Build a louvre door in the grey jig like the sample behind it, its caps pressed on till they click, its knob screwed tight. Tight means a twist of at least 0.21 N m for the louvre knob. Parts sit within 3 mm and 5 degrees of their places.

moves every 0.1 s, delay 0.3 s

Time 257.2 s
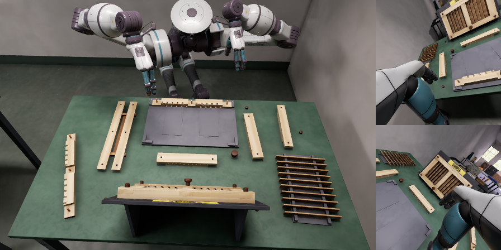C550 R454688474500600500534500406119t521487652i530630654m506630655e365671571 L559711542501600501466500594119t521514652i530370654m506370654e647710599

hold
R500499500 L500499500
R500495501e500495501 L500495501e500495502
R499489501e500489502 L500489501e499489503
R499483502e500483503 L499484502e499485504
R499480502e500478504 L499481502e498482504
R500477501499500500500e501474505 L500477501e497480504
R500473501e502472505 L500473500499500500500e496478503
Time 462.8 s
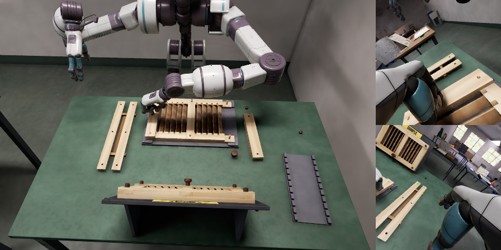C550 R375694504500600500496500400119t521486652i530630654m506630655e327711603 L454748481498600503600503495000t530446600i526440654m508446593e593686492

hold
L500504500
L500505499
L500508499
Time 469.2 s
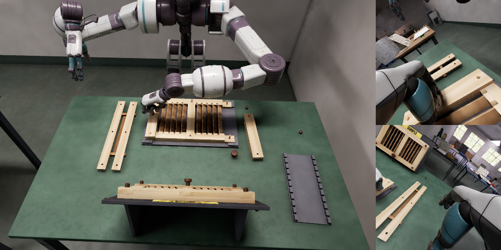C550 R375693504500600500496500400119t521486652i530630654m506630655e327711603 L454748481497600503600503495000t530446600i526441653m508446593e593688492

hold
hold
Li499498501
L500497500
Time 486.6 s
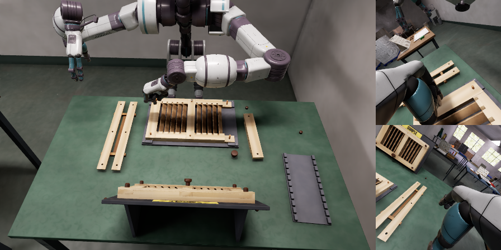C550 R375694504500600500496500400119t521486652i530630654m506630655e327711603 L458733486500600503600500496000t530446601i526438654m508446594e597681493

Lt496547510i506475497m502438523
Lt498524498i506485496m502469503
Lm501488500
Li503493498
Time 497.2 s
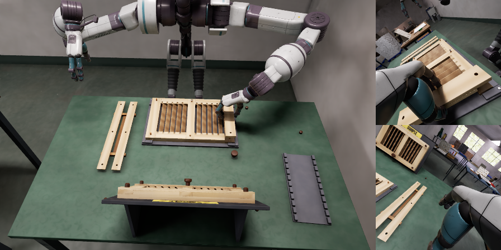C550 R375694504500600500496500400119t521486652i530630654m506630655e327711603 L551747478501600500600499497045t522475653i534411654m509410654e655668550

L501502498
L498501498
L497501500500500501500
L497501501
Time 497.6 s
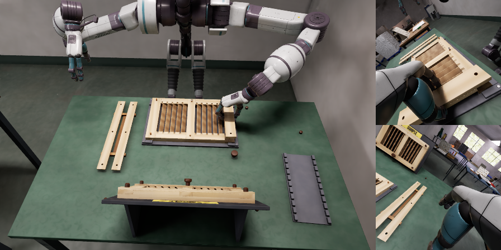C550 R375694504500600500496500400119t521486652i530630654m506630655e327711603 L552748478503600499600497497045t522475653i534411654m509411654e655668550

L500501502
L501501503501500501500
L502501501
L503501499500500501500
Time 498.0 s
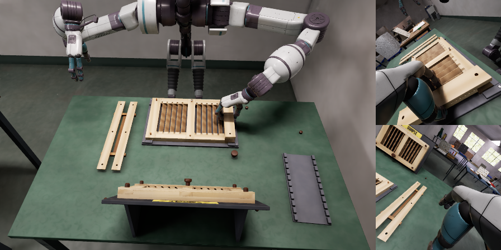C550 R375694504500600500496500400119t521486652i530630654m506630655e327711603 L551749478502600499600498497044t521476653i534411654m509411654e655668550

L501501499500500501500
L500501499
hold
hold
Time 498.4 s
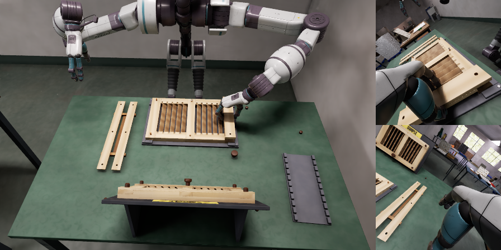C550 R375694504500600500496500400119t521486652i530630654m506630655e327711603 L552749478500600500600500497044t521475653i534411654m509410654e655669550

L499499500
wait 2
L500500499
L501502499499500500500
L501503498499500501500
L502503498499500502500
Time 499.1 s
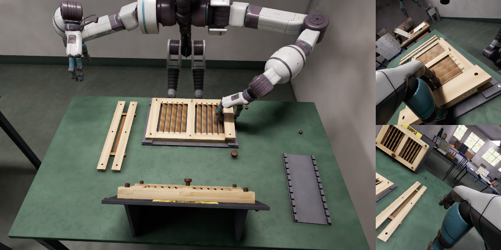C550 R375694504500600500496500400119t521486652i530630654m506630655e327711603 L551749478500600500600500497044t521475653i534411654m509411654e655669550

L501502499e501498501
L501502499499499501500
L501502501
L501501503499500500500
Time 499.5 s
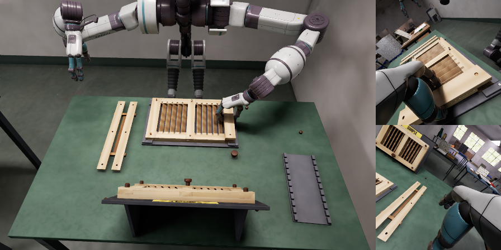C550 R375694504500600500496500400119t521486652i530630654m506630655e327711603 L552751478498600499600502497044t522475653i534411654m509410654e655670551

L501501504500500500500
L501501503501500500500
L500502501
L500502498501500500500
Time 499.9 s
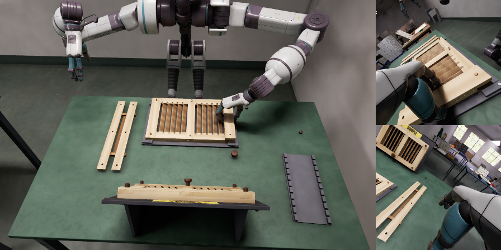C550 R375694504500600500496500400119t521486652i530630654m506630655e327711603 L552751478498600497600502497044t521475653i534411654m509411654e656669552

L500502497501500500500
L500501498
L500501500
L500501501
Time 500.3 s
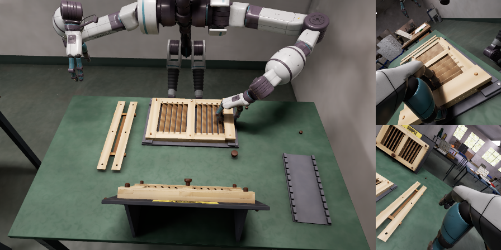C550 R375694504500600500496500400119t521486652i530630654m506630655e327711603 L552752478498600499600502497044t521475653i534411654m509410654e655669551

hold
hold
hold
Lt502484497i499508499m500507498
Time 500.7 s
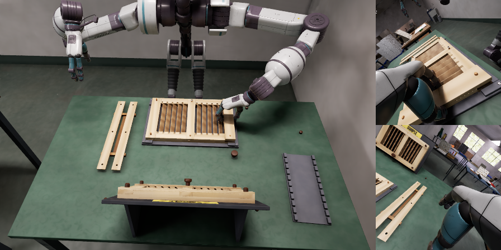C550 R375694504500600500496500400119t521486652i530630654m506630655e327711603 L552753478498600499600502497044t521475653i534411654m509411654e655670551

Lt500496500i500502500m500502500
Lt500501500i500499500m500499500
hold
Lt500501500i500499500m500499500
Li500499500m500499500
Lt500503500i500496500m500496500
Lt500504500i500494500m500495500
Lt500503500
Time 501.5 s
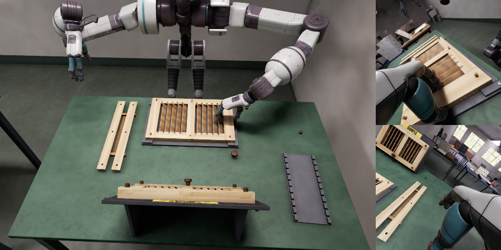C550 R375694504500600500496500400119t521486652i530630654m506630655e327711603 L552752478498600499600502497049t521478653i534409655m509409654e655670551

Li500498500
hold
hold
L500498500
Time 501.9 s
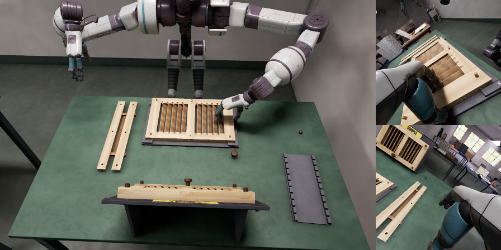C550 R375694504500600500496500400119t521486652i530630654m506630655e327711603 L552752478498600499600502497057t521481654i534404655m509404655e655670551

L500493500t500499500
L500487500
L500479500
L500473501
L499470501e500491503
L499474500e500490502
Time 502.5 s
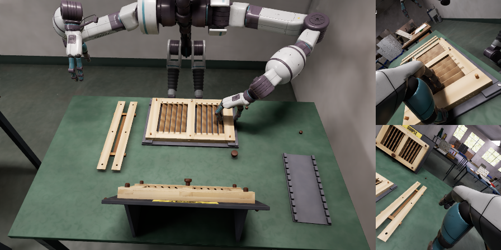C550 R375694504500600500496500400119t521486652i530630654m506630655e327711603 L552750478498600499600502497057t521481653i534404655m509403655e655669551

L499485500
hold
hold
L493500499t500499500i500501500m500501500
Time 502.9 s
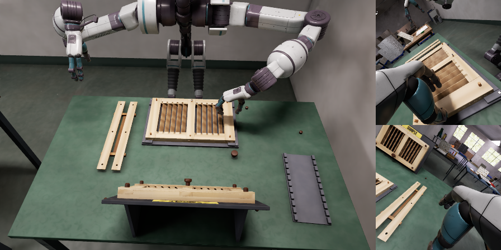C550 R375693504500600500496500400119t521486652i530630654m506630655e327711603 L552739478498600499600502497057t521481654i534404655m509403655e656666553

L484500498t500495500i500504500m500504500
L471500498i500505500m500505500
L460500497t500499500i500501500m500501500e483492470
L447500496t500493499i499503500m500503499e476488461
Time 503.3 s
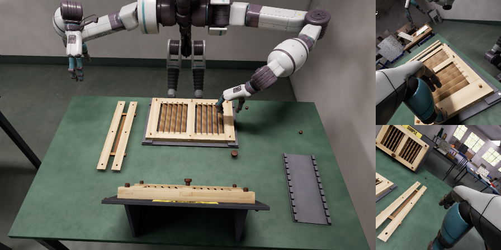C550 R375694504500600500496500400119t521486652i530630654m506630655e327711603 L551738478498600499600502497057t521480654i534404655m509404655e656666553

L438500495t500499500i500502500m500502500e469487454
L434501496t500497500m500502500e464488452
L433498496500501501500t501491498i500505499m500505499e459486452
L434499496t500501500i500501500m500501500e455487453
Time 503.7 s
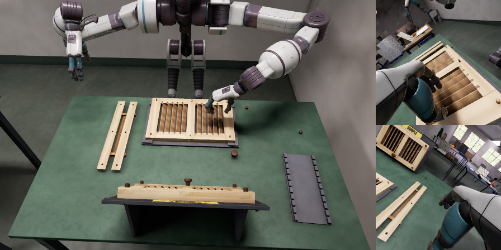C550 R375693504500600500496500400119t521486652i530630654m506630655e327711603 L536737477498600499600502497049t521476653i534407655m509407654e649662541

L434499496t500502500i500499500m500499500e453487456
L434500496e452489459
L434500496e448491461
L434499495e446490464
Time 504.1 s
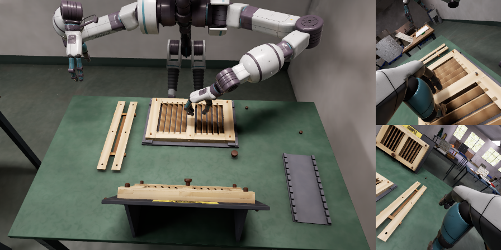C550 R375694504500600500496500400119t521486652i530630654m506630655e327711603 L509738475499600500600501496037t522469652i534412654m509412654e633657521

L434500496e444491467
L434499496e442493470
L434499495500501501500e440494473
L435500495e441495477
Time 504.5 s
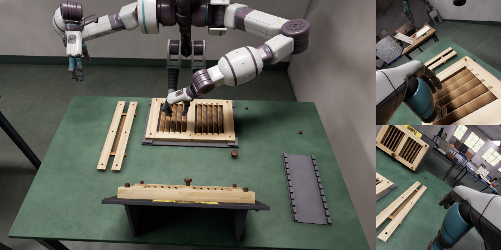C550 R375694504500600500496500400119t521486652i530630654m506630655e327711603 L483738472499600500600501496045t521474653i534409655m509409654e612653504

L434500495e440498480
L434500496e439500483
L435500495e439503486
L440504495e443507489
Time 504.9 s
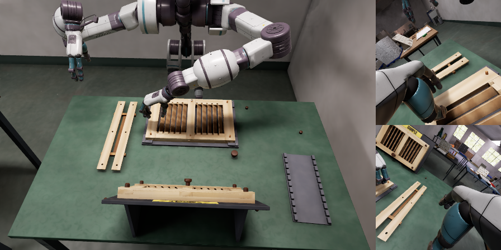C550 R375694504500600500496500400119t521486652i530630654m506630655e327711603 L457738470499600501600501495045t521474653i534409655m509409654e588650492

L448512496e450510492
L464520497499500502500e466511495
L481527498
L494528498
